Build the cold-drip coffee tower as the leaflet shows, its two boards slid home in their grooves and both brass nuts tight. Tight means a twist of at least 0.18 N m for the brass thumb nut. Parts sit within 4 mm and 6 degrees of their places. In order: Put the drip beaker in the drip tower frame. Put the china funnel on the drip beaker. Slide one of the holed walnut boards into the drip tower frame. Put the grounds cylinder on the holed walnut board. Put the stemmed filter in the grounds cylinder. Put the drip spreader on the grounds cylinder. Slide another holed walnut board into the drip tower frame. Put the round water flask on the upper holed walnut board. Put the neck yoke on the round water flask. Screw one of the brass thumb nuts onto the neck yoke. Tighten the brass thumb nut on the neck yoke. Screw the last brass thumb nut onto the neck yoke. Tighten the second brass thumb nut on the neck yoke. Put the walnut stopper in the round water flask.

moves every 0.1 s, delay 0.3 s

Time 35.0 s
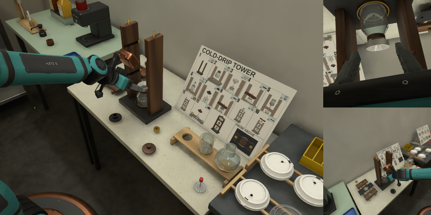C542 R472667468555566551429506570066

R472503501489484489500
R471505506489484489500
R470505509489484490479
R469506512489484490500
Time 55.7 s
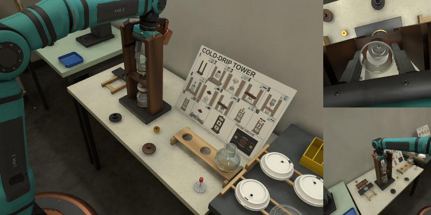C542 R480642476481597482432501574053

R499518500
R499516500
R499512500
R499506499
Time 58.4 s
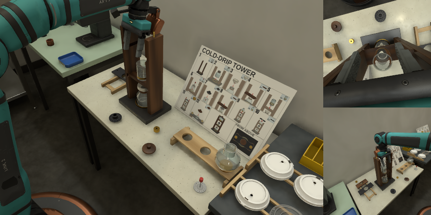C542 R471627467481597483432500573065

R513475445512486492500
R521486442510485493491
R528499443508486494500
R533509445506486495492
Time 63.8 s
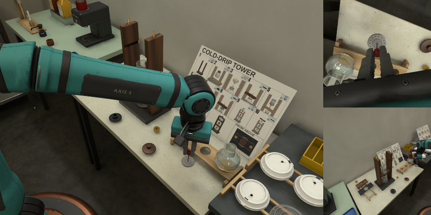C542 R520664381500600499403500525011

R463455538
R463457540500502500500
R464460542500503500500
R464461545500503500500
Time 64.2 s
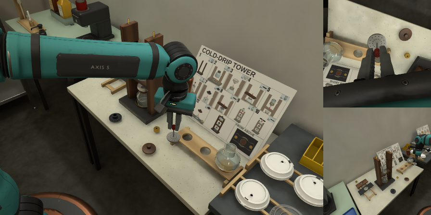C542 R508646392500600500404500529011

R465464547501504500500
R466466550501504501500
R467469551501505501500
R468472554501505501500
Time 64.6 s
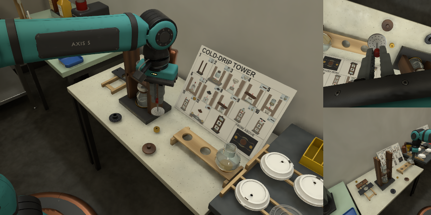C542 R495632406500600499405501532011

R470474556501506500500
R473479559500507500500
R477483562500509500500
R482490565500511501500
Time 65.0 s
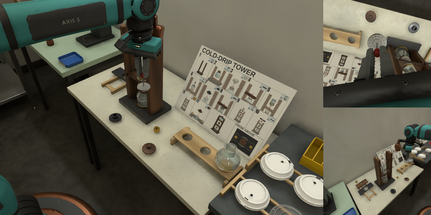C542 R484621424500600499407500537011

R488495566501513501500
R498504566501516500500
R508513564501519500500
R516523558501520500500
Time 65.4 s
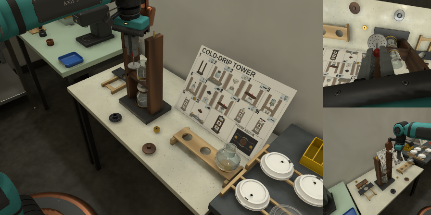C542 R475614445500600499411501546011

R520530548501519500500
R516532531501513500500
R509531516501508500500
R503521505
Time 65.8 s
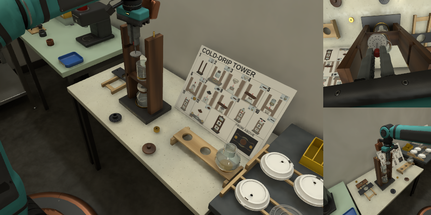C542 R476618468500600499423500564011

hold
hold
hold
R499507499
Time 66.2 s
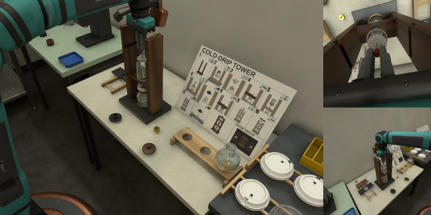C542 R480629476499600500432500573011

R499515498
R499521498
R499522499
R499523499
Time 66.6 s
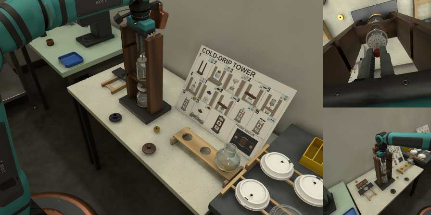C542 R480631476500600500432500574011

R499524499
R499523499
R499522499
R499519499
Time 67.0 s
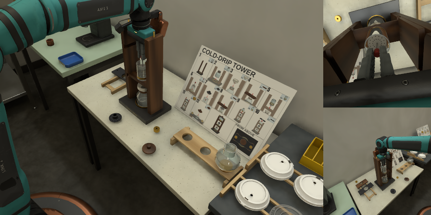C542 R480639476499600500432500574011

R499515499
R499508499
hold
hold
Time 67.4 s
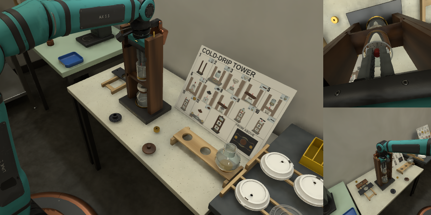C542 R480647476499600500432500574011

hold
R500499500500500500510
R500499500500500500505
hold
hold
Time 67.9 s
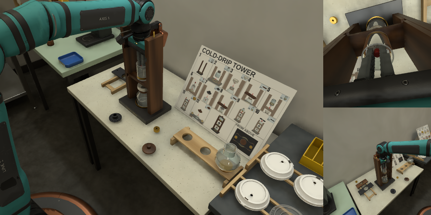C542 R480649476500600500432500574011

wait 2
R498487499
R497476497
R490474491
R483481485
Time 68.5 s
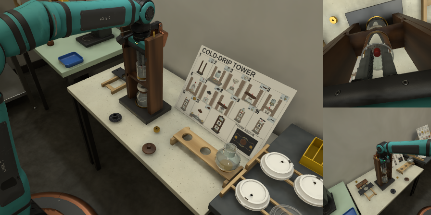C542 R480649476499600500432500574016

R477490479
R474495477
R471499474
R469502472501500499500
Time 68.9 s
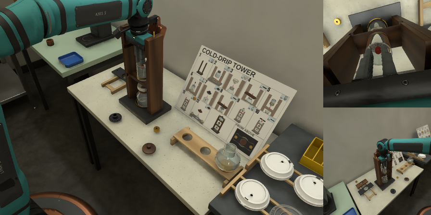C542 R478642473499600500432500574016

R465511469503500497500
R462523467506500494507
R463538471508501493500
R467548477508500494519
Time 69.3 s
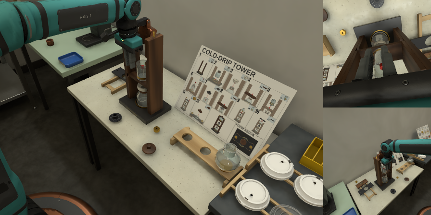C542 R468642465500600500432500573016

R474556485506500494500
R478560491505500494508
R483563496504500494500
R487562499504500494500
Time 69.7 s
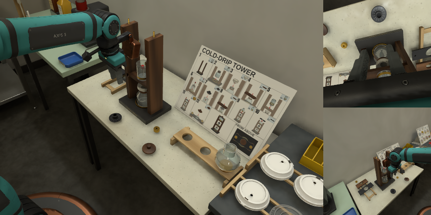C542 R456653454507599509433498574037

R492555501504500494500
R495543501504500494500
R497526501
hold
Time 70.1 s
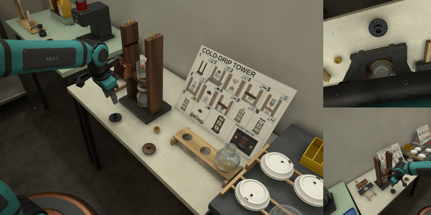C542 R449675453514598514432500574045

hold
hold
R502507501500501500500
R504516503
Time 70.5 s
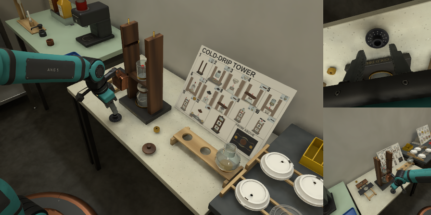C542 R448687453519597517432501574045

R505523505
R505523505501500500500
R503520503
R502514501
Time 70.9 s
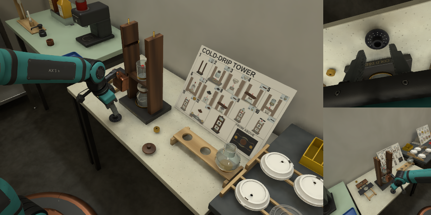C542 R449690454519597517433501574045

R501508500
hold
R500500500
hold
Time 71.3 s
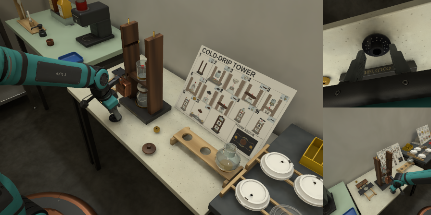C542 R450697455519597517433500574045

hold
R500499499500500500460
R500499499500500500460
R500499499500500500468
hold
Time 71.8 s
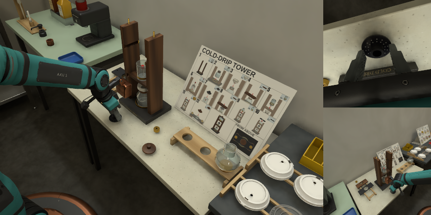C542 R450698455519597517433500574045

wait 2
R500487500
R500473500
R502456499
R505446499
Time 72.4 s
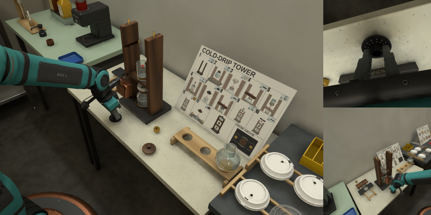C542 R451698455519597517433500574022

R508440499
R509438499
R511438500
R514439501
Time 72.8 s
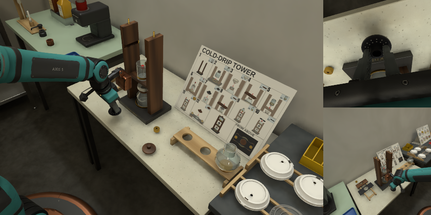C542 R451686455519597518433500574022

R517440505
R521442509
R525445515
R529450520
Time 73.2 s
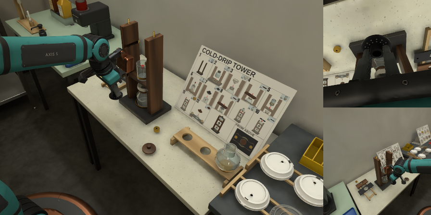C542 R455664455519597517433500574022

R533460526
R535470531500499500500
R534483530
R530491527
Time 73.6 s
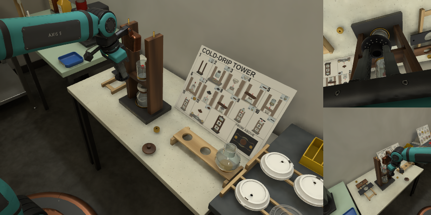C542 R464645460519597517433500574022

R526497523
R522498520
R515499513
hold
